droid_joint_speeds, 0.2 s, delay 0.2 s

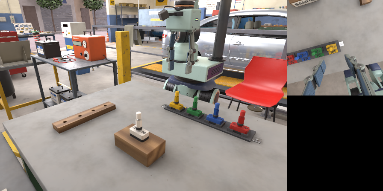R joints -50 6 -23 117 3 57 25, 370 177 1045, 0 0 -100, 0 -100 0, 60. Torso joints 359. Base. Camera 917 512 1201, -67 -63 -39, -68 73 -1

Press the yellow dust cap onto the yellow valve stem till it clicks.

[-0.01, -0.04, 0.01, 0.02, -0.02, 0.01, 0.02, 0.57, 0.000, 0.000, 0.000, 0.00]
